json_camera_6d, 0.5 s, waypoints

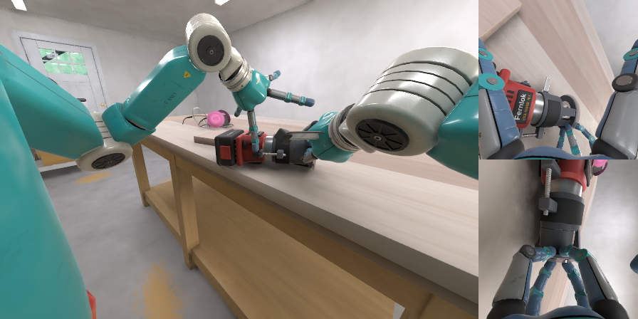R 164 -29 363, 7 9 99, 69 -72 1, 18, tips 0 -14 121, 11 0 124, 0 17 122, -13 0 123. L 81 -116 425, 62 35 70, 29 -93 21, 126, tips 0 105 99, 104 0 100, 0 -105 99, -104 0 100. Camera 1109, 0 -94 -35
{"right": {"position": [0.164, -0.029, 0.363], "rotation": [-0.718, -0.687, 0.115, 0.692, -0.721, 0.014], "gripper": 0.018, "thumb": [0.000, -0.014, 0.121], "index": [0.011, 0.000, 0.124], "middle": [0.000, 0.017, 0.122], "ring": [-0.013, 0.000, 0.123]}, "left": {"position": [0.081, -0.116, 0.425], "rotation": [-0.729, -0.072, 0.681, 0.287, -0.935, 0.209], "gripper": 0.126, "thumb": [0.000, 0.105, 0.099], "index": [0.104, 0.000, 0.100], "middle": [0.000, -0.105, 0.099], "ring": [-0.104, 0.000, 0.100]}}

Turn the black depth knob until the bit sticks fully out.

{"right": {"position": [0.164, -0.027, 0.364], "rotation": [-0.718, -0.687, 0.112, 0.694, -0.720, 0.029], "gripper": 0.004, "thumb": [0.001, 0.006, 0.108], "index": [-0.028, 0.001, 0.087], "middle": [0.002, -0.018, 0.094], "ring": [0.022, 0.001, 0.091]}, "left": {"position": [0.082, -0.129, 0.428], "rotation": [-0.722, -0.086, 0.686, 0.295, -0.936, 0.193], "gripper": 0.126, "thumb": [0.000, 0.105, 0.099], "index": [0.105, 0.000, 0.099], "middle": [0.000, -0.106, 0.098], "ring": [-0.105, 0.000, 0.099]}}
